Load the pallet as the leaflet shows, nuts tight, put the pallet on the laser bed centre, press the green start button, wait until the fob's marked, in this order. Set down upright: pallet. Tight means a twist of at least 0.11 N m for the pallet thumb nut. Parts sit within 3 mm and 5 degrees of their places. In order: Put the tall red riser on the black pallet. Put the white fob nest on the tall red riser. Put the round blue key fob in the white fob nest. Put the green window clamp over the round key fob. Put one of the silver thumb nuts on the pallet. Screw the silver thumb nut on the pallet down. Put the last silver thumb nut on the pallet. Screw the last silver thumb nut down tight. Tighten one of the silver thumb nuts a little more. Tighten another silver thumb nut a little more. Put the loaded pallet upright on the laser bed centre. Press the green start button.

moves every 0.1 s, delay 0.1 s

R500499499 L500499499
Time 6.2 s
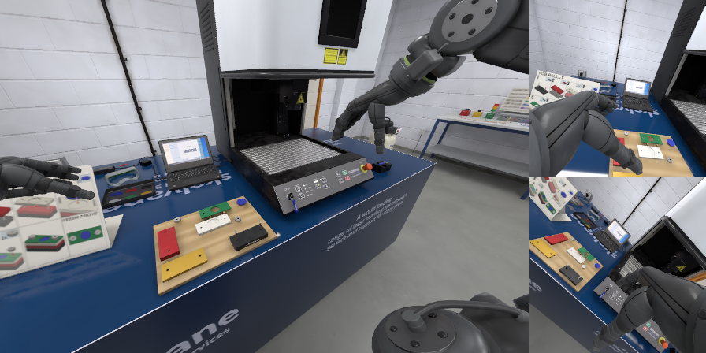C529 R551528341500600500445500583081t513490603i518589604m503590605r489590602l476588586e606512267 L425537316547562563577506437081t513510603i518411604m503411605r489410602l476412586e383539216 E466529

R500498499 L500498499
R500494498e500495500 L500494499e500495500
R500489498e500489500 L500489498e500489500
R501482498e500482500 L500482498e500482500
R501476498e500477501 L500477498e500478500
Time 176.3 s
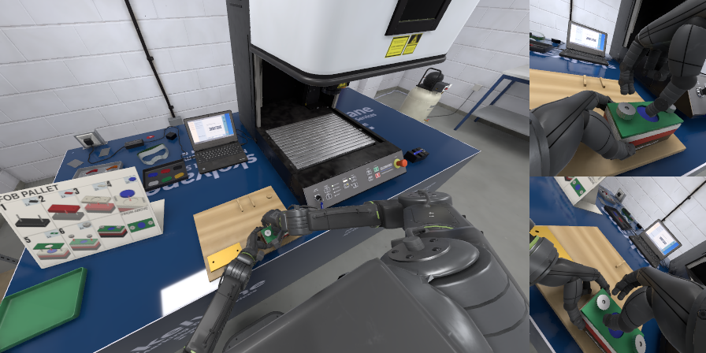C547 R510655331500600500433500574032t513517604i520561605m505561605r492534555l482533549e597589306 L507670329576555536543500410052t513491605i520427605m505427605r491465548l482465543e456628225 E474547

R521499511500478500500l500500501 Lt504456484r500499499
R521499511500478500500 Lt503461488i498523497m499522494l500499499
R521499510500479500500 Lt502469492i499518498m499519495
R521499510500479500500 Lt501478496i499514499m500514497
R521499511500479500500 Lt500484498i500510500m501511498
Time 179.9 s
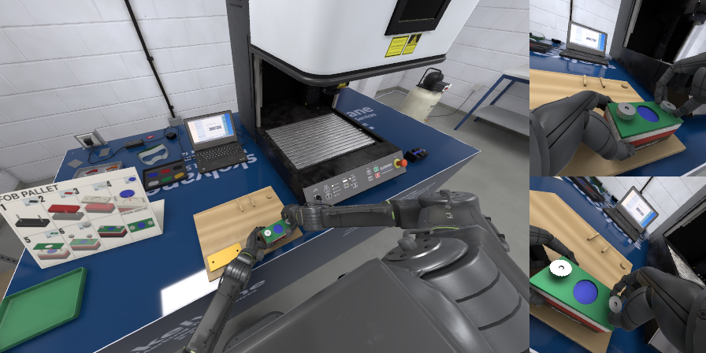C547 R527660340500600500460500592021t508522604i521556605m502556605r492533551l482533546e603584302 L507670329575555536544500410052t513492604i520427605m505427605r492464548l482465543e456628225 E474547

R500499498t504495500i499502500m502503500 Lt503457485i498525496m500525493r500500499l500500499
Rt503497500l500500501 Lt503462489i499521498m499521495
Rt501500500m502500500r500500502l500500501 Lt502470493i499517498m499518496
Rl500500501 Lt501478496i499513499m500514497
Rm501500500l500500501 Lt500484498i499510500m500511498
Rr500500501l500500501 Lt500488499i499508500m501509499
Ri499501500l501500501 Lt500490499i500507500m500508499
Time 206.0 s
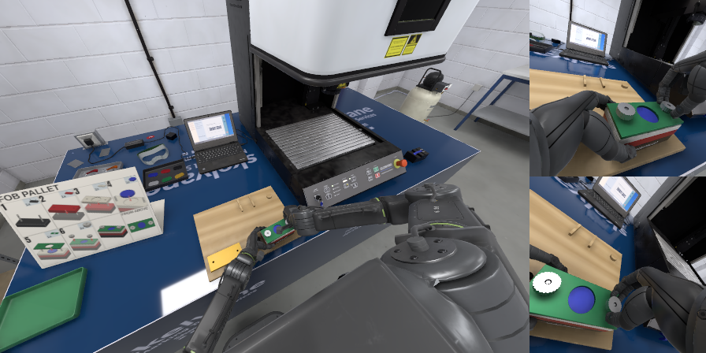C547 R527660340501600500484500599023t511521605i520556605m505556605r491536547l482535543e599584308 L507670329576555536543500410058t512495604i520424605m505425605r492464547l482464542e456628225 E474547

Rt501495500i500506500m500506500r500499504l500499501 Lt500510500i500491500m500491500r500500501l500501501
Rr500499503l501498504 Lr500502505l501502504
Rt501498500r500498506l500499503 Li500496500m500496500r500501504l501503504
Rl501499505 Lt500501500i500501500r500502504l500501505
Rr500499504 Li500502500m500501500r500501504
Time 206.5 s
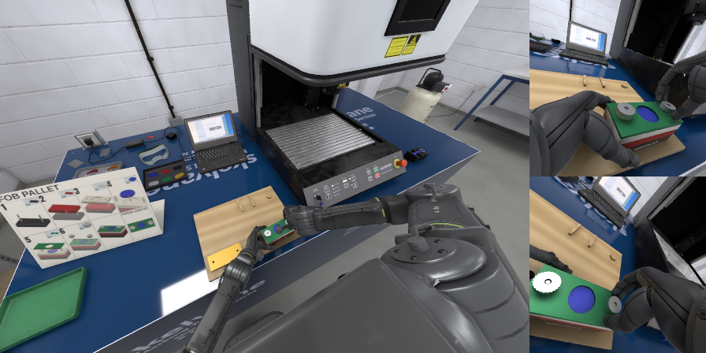C547 R527660340501600500485500599034t512516605i520562606m506563605r491534552l482534546e599584308 L507670329576555536543500410076t512505604i520416605m505416605r492465551l482467546e456628225 E474547

Lr500501504
Lr500500503l500500501
Rl500500501 L499499499l501501502
R499492498r500500501 L492494496
R498484498t500499500i500501500m500501500 L484488491
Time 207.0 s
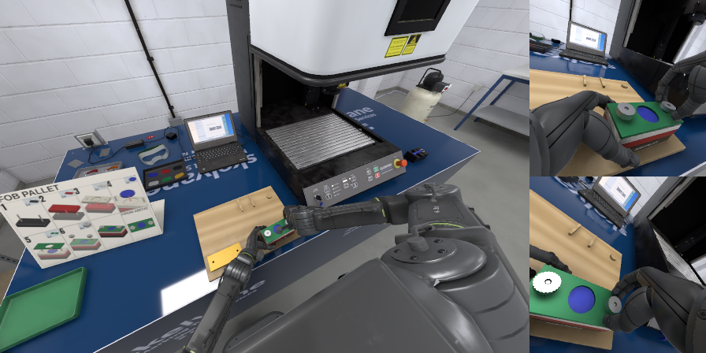C547 R527660340501600500484500599034t512516605i520563606m506563605r491534555l482533549e599584308 L507670329576555536543500410074t512504604i520417605m505417605r492466555l482467550e455628225 E474547

R495483496500496500500t500493500i500507500m500507500 L476483487e473502486
R491489494500492500500t500488500i500512500m500512500e501493504 L472481484e470501483
R489495492500489500500t500484500i500516500m500516500 L466482480500498500500e470500477
R488498492500489500500t500482500i500518500m500518500 L460482476500495500500e474498469
R488499492500489500500t500484499i500515499m500516500 L454483472500493500500e476496463
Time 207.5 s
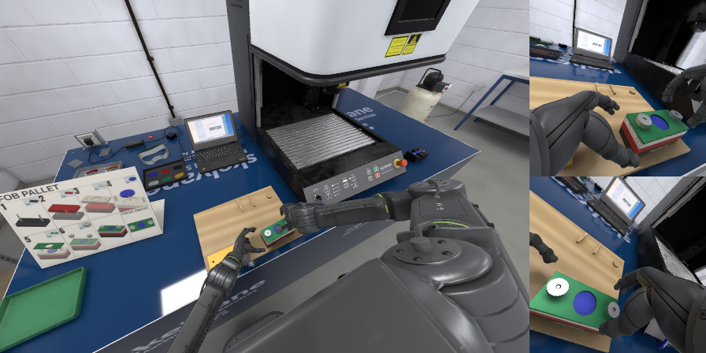C547 R524655339501600500475500597062t512502605i520577606m506577606r491534556l482533550e600581309 L495663323575555537545500411074t512504604i520417605m505417605r492466555l482468550e445628218 E474547

R488499492500489500500 L451484469500492500500e477493460
R488499491500488500500 L450484468500492500500e476490459
R488499491500488500500 L449484468500492501500e477488460
R488499492500489500500 L449484468500492500500e477485461
R489499493500489501500 L449484468500491500500e477483461
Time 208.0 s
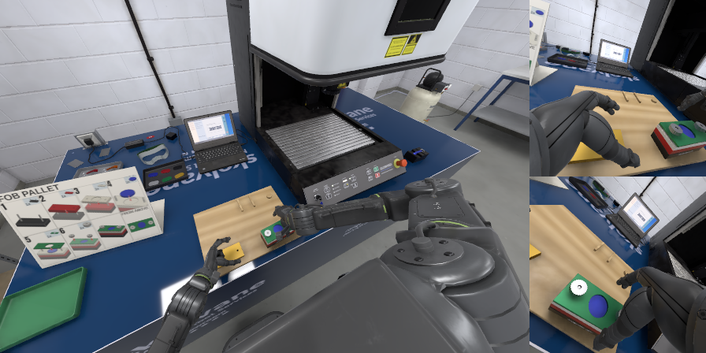C547 R519655336501600500458500591081t512490603i520587605m506590605r491534556l482533550e599582310 L473655310569556545555500417074t512504604i520417605m505417605r492466555l482468550e434625201 E474547

R492499494 L449484469500491500500e478480462
R496500496500496500500 L448484469500491501500
L448485468500492501500
L449485468500492501500
L449484468500492500500
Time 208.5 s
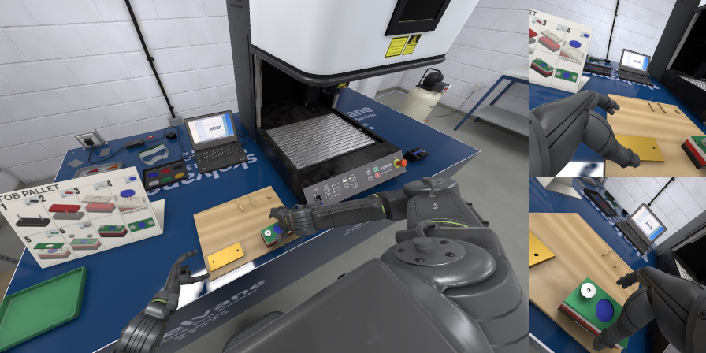C547 R517655334501600500451500587081t512489603i520587605m506590605r491534556l482533550e598582311 L449648296562557554565500424074t512504604i520417605m505417605r492466555l482468550e424616184 E474547

L449484469500491500500
L449484469500491501500
L450485469500491501500
L458487473500493501500
L467490479501494500500
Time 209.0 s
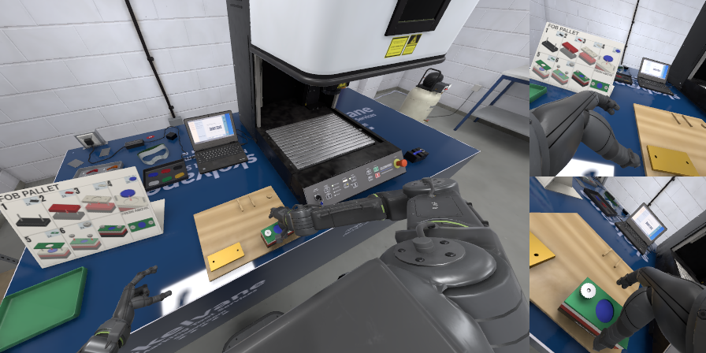C547 R517655334501600500451500587081t512489603i520587605m506590605r491534556l482533550e598582311 L427641283555558561574499433074t512504604i520417605m505417605r492466555l482468550e416602169 E474547

L479494487
hold
L497499498500499501500
hold
hold
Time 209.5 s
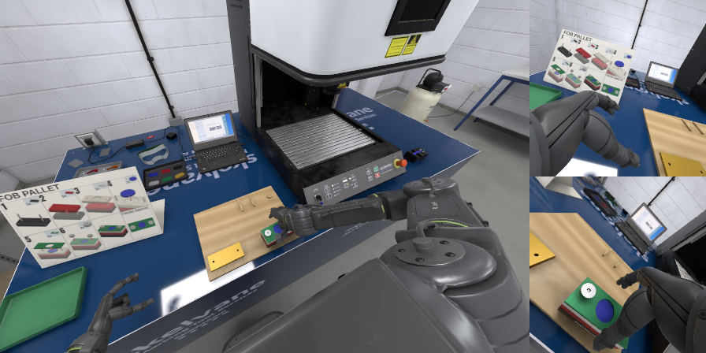C547 R517655334501600500451500587081t512489603i520587605m506590605r491534556l482533550e598582311 L420639279552557563577500436074t512504604i520417605m505417605r492466555l482468550e414595164 E474547

hold
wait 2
L500499498
hold
hold
L501500499
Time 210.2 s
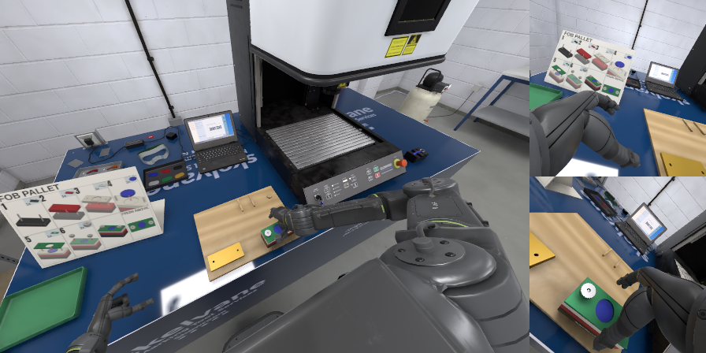C547 R517655334501600500451500587081t512489603i520587605m506590605r491534556l482533550e598582311 L420639279552558563577500437074t512504604i520417605m505417605r492466555l482468550e415595164 E474547

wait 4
Ri499502500m499500500r500499505l501499502
Ri498502499r499505527l502496514
Rm498500500r498531545l499512535
Rr497554539l494541538
Rr498546520l493554522
Rl494542503
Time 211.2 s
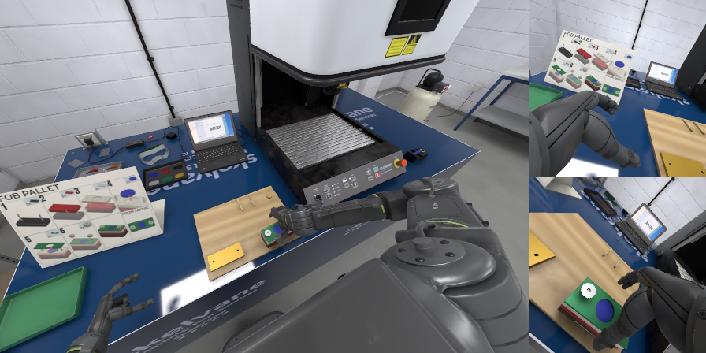C547 R517655334501600500451500587081t512489603i518589604m504590606r487559601l481543585e598582311 L420639279552558563577500437074t512504604i520417605m505417605r492466555l482468550e415595164 E474547

Rr501512498l499518495
Rl500508496
hold
hold
hold
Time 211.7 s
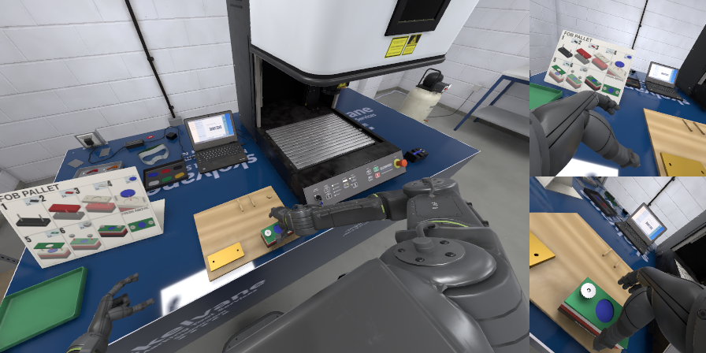C547 R517655334501600500451500587081t512489603i518589604m504590606r489589602l476588586e598582311 L420639279552558563577500437074t512504604i520417605m505417605r492466555l482468550e415595164 E474547

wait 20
R501506499t500504501i500497501m500499500r500499500
R501513500500501501500t500505502i499494502m500495500r500495500l500497502
R501519500
R500520499t500503501m500496500r500496500
R500520499500500500500t500506501i500498500m500501500l500498501
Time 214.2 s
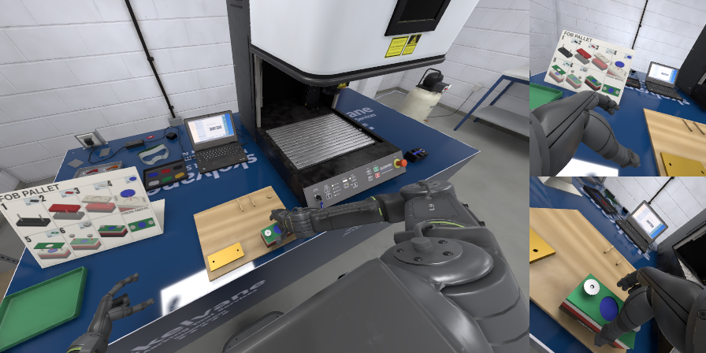C547 R517660335500600500451500587078t512494604i517584606m504585605r489585602l476585587e598584310 L420639279552558563577500437074t512504604i520417605m505417605r492466555l482468550e415595164 E474547

R500520499t500516502i500493501m500499500
R500519499t500503501i501500500
R501517499t500511501i500495501m500495500
R501511499t500491498i500504499m500499500
Rt500491498
